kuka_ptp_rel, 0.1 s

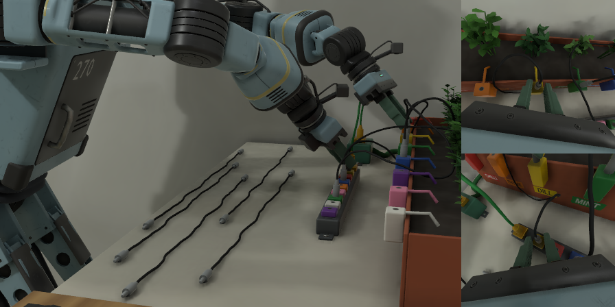R joints 111 7 -114 76 53 -37 65, 637 59 67, 56 37 -74, 52 -86 -3, 24. L joints 110 19 -97 60 71 -42 30, 757 104 145, 63 -24 -74, -36 -93 0, 24. Torso joints 436. Base. Camera 606 -1312 386, -15 96 -22, 99 15 0

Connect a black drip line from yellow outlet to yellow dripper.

R: PTP_REL {A1 0.04, A2 0.06, A3 0.02, A4 0.17, A5 -0.13, A6 -0.08, A7 0.13}
L: PTP_REL {A1 0.06, A2 0.09, A3 -0.03, A4 0.23, A5 -0.12, A6 -0.04, A7 0.19}
